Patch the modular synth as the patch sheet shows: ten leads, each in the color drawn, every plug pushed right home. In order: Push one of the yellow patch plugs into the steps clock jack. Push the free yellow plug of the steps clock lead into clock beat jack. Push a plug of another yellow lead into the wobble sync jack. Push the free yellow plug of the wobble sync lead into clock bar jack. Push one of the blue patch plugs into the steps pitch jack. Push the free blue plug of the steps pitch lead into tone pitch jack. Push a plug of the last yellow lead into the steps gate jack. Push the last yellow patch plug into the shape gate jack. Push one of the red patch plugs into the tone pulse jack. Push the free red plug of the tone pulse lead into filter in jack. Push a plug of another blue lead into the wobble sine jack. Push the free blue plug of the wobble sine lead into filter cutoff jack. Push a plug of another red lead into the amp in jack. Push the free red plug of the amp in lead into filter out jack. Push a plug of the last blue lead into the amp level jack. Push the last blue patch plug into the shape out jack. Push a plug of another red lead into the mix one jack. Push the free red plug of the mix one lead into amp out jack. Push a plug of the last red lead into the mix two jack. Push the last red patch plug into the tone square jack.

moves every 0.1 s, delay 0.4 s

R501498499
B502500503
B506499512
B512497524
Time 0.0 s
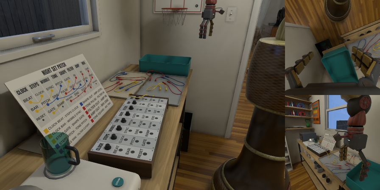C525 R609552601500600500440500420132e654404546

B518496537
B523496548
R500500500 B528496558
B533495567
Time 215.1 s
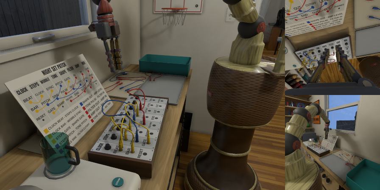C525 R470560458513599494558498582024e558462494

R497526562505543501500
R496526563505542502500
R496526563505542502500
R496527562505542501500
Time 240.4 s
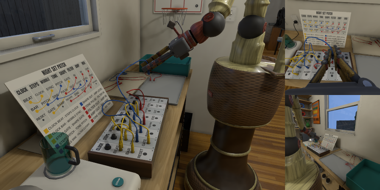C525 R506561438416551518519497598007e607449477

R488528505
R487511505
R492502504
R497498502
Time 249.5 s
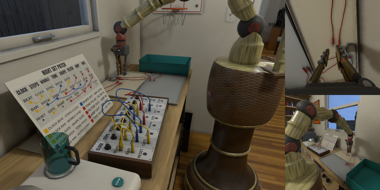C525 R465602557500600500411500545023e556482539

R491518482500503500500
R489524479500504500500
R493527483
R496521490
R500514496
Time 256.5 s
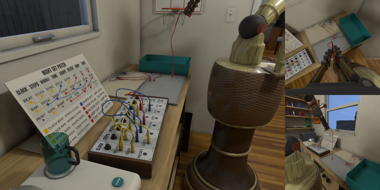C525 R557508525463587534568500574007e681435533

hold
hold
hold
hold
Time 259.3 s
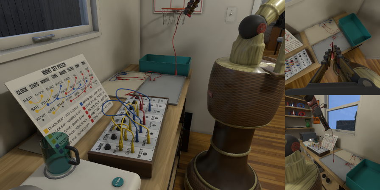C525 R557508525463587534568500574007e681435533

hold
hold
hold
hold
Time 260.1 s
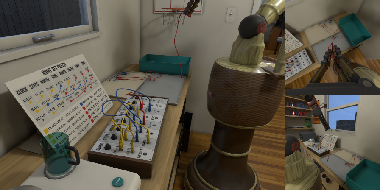C525 R557508525463587534568500574007e681435533

hold
hold
hold
hold
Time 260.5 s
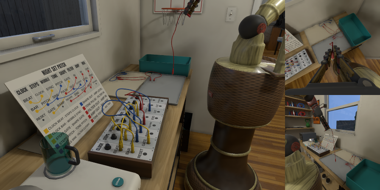C525 R557508525463587534568500574007e681435533

hold
hold
hold
hold
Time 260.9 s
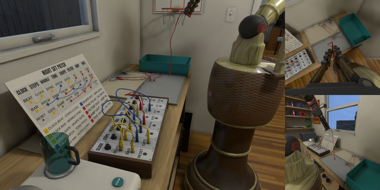C525 R557508525463587534568500574007e681435533

hold
hold
hold
hold
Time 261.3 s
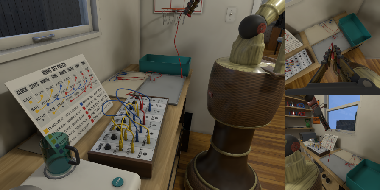C525 R557508525463587534568500574007e681435533

hold
hold
hold
hold
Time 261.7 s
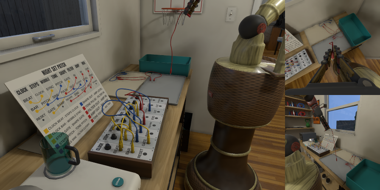C525 R557508525463587534568500574007e681435533

hold
hold
hold
hold
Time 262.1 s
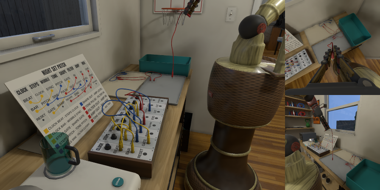C525 R557508525463587534568500574007e681435533

hold
hold
hold
hold
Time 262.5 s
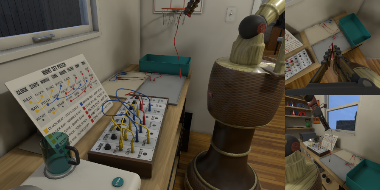C525 R557508525463587534568500574007e681435533

hold
hold
hold
hold
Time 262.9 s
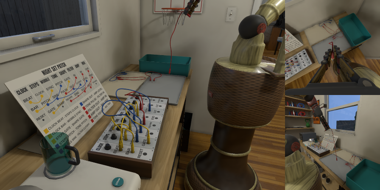C525 R557508525463587534568500574007e681435533

hold
hold
hold
hold
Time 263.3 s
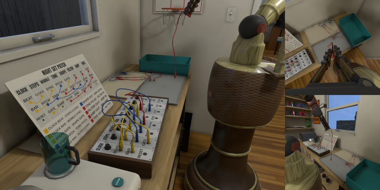C525 R557508525463587534568500574007e681435533

hold
hold
hold
hold
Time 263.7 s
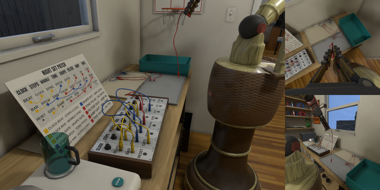C525 R557508525463587534568500574007e681435533

hold
hold
hold
hold
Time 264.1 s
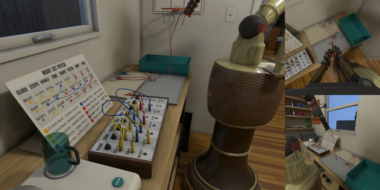C525 R557508525463587534568500574007e681435533

hold
hold
hold
hold
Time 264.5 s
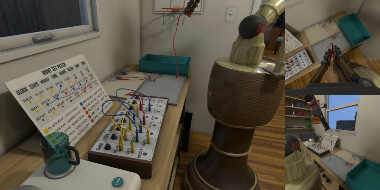C525 R557508525463587534568500574007e681435533

hold
hold
hold
hold
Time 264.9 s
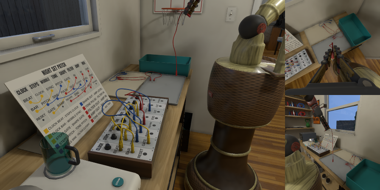C525 R557508525463587534568500574007e681435533

hold
hold
hold
hold
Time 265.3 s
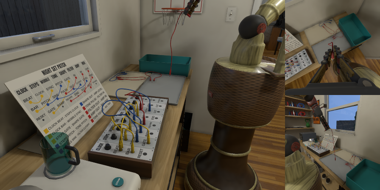C525 R557508525463587534568500574007e681435533

hold
hold
hold
hold
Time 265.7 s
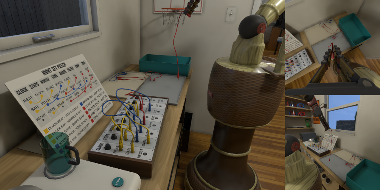C525 R557508525463587534568500574007e681435533

hold
hold
hold
hold
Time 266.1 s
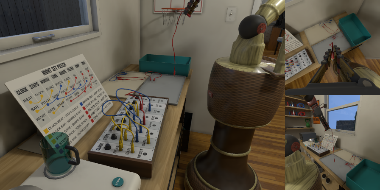C525 R557508525463587534568500574007e681435533

hold
hold
hold
hold
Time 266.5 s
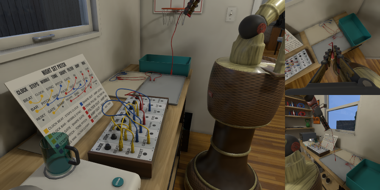C525 R557508525463587534568500574007e681435533

hold
hold
hold
hold
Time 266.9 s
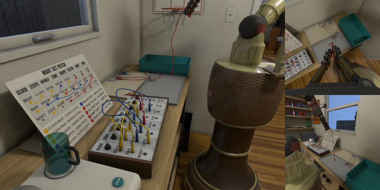C525 R557508525463587534568500574007e681435533

hold
hold
hold
hold
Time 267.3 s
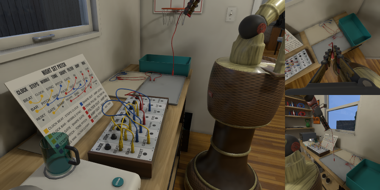C525 R557508525463587534568500574007e681435533

hold
hold
hold
hold
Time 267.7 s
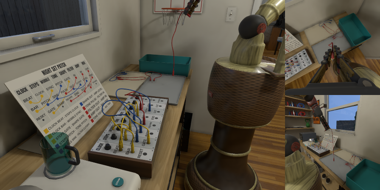C525 R557508525463587534568500574007e681435533

hold
hold
hold
hold
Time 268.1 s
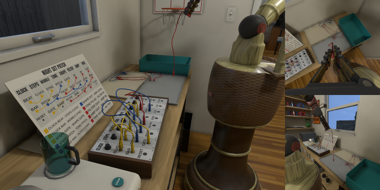C525 R557508525463587534568500574007e681435533

hold
hold
hold
hold
R500503499
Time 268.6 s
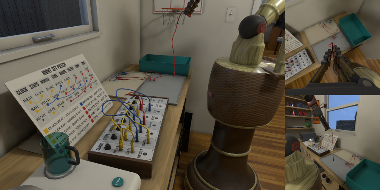C525 R557508525463587534568500574007e681435533

R498510497
R494526492
R489539485
R482542471500499500500
R475537458500499501500
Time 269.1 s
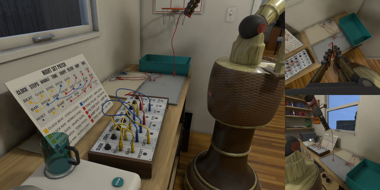C525 R557510525463586534568500574007e680435533

R471531449502496506500
R469528446505493512500
R470525445508490517500
R471524446511488521500
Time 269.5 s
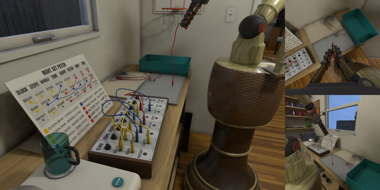C525 R550526513463586535568499574007e665432531

R469527449512487524500
R468532452511486524500
R467539457511486524500
R467542463512486524500
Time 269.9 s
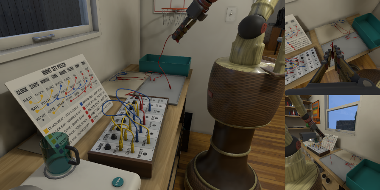C525 R539536494446575538560503580007e650433526

R469542469511487522500
R472539473510488521500
R476536478509489518500
R479533481508491516500
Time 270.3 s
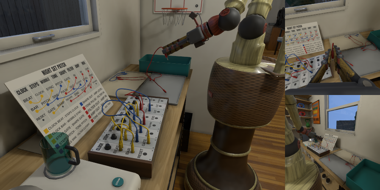C525 R524553472417541537542505591007e628449503

R480530482507492514500
R480532482505493511500
R480538482503495507500
R482540484502497504500
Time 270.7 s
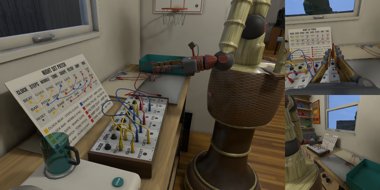C525 R513569462405514528528501596007e614470486

R488533490
R495523496
R499512501e491511491
R501505502e493505493
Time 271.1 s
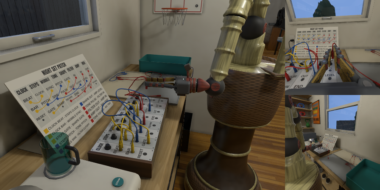C525 R505585454403502522522499597007e603490475

R500500501e495502496
Re498504497
hold
R501498501
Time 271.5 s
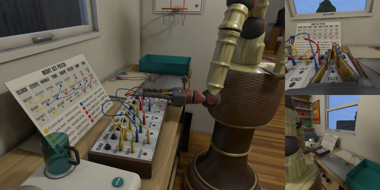C525 R504592453402501521521499598007e600496472

hold
hold
hold
hold
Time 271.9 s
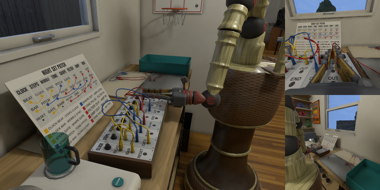C525 R504593452402502521521499598007e600497471

hold
hold
hold
hold
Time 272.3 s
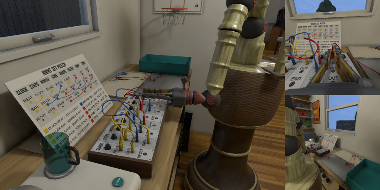C525 R504593452402502521521499598007e600497471

hold
hold
hold
hold
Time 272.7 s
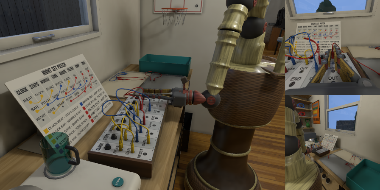C525 R504593452402502521521499598007e600497471

hold
hold
hold
hold
